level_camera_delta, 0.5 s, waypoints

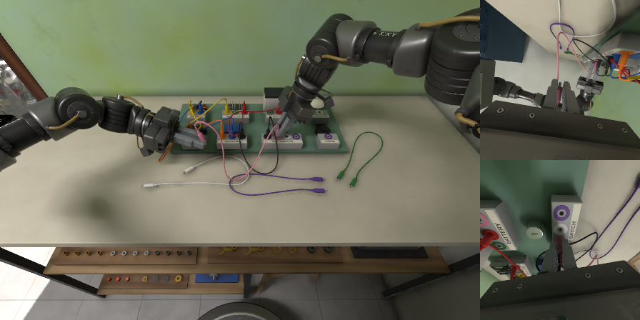R 122 469 510, -34 94 -8, 26 1 -97, 11. L -97 399 396, 95 27 -17, 17 0 98, 11. Base. Camera 537, 0 77 64, 100 0 0

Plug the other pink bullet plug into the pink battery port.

R500504499499500498490 L500501502500500500489 B500500500
